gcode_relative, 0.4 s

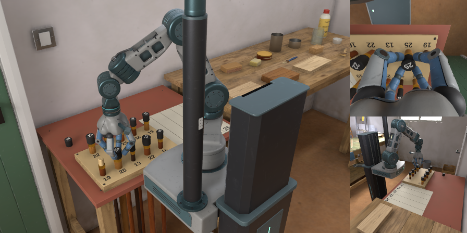R 311 193 103, 1 0 -100, 72 69 1, 35, tips 0 -28 157, 28 0 157, 0 26 158, -26 0 158. Base. Camera -580 645 827, 66 -54 -51, -64 -77 -2

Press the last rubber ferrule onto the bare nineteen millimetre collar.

G91 G1 X37.7 Y9.0 Z49.0 A0.0 B0.0 C0.0 S50.2
M100 (thumb) 0.0 -2.7 1.1
M100 (index) 2.5 0.0 0.1
M100 (middle) 0.0 4.3 0.0
M100 (ring) -4.2 0.0 0.0
